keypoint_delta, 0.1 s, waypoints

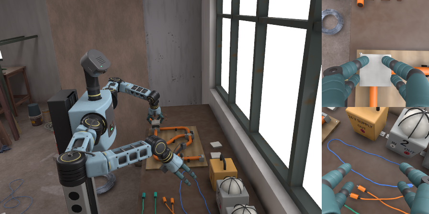R 58 662 936, 49 82 29, 51 0 -86, 80, tips 19 -48 131, 19 48 131, -19 48 131, -19 -48 131. L -82 736 1699, 0 92 40, 100 -1 1, 20, tips 19 18 131, 19 -18 131, -19 -35 131, -19 35 132. Base. Camera 832, -2 35 94, 100 6 0

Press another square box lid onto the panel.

R501500500495500504502500498t500500500i500500500m500500500r500500500 L497513491505501499496501499t500500499i500500500m500515498r500485498 B500500500
